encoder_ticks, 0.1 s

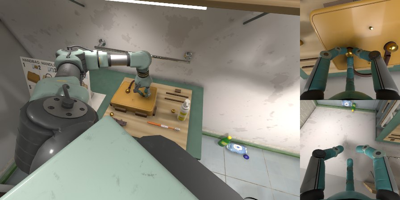R joints 75 65 -43 130 116 -115 6, 478 -298 425, 60 13 -79, -4 99 13, 38, tips 0 -27 147, 23 13 146, -23 13 146. L joints 50 66 -67 100 101 -95 20, 429 415 91, 0 0 -100, -75 67 0, 18, tips 0 15 146, 15 -8 146, -16 -8 146. Torso joints 418. Base. Head 42 53. Camera 80 51 694, 44 40 -80, 67 -74 0
2903,2787,1556,3528,3365,735,2121,38,0,-27,147,23,13,146,-23,13,146,2622,2795,1285,3187,3197,966,2273,18,0,15,146,15,-8,146,-16,-8,146,418,0,0,2048,2528,2650

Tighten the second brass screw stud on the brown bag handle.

2902,2787,1556,3528,3365,735,2121,38,0,-28,147,23,13,147,-23,14,147,2608,2791,1306,3186,3197,953,1867,3,0,6,142,3,-1,140,-2,-4,140,418,0,0,2048,2526,2651
